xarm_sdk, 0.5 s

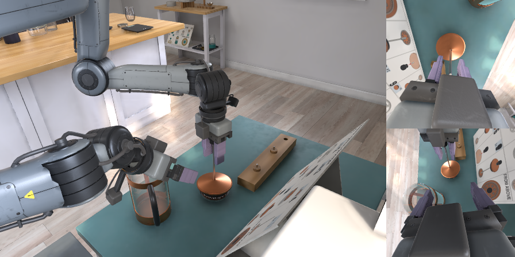R 277 55 214, 19 68 -71, 97 -26 0, 94. L 318 214 145, 0 0 -100, -86 52 0, 38. Base. Camera 528 -390 636, -34 77 -53, 93 37 -6
right.set_servo_cartesian([276.8, 55.0, 214.2, 179.9, -45.1, 74.9])
right.set_gripper_position(850)
left.set_servo_cartesian([317.9, 213.7, 145.3, -180.0, -0.3, -121.2])
left.set_gripper_position(346)
base.move(0.0, 0.0, 0.0)

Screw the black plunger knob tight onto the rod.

right.set_servo_cartesian([276.2, 55.5, 213.8, 180.0, -45.2, 74.9])
left.set_servo_cartesian([317.7, 214.7, 145.5, -180.1, 0.3, -54.4])
base.move(0.0, 0.1, 0.0)
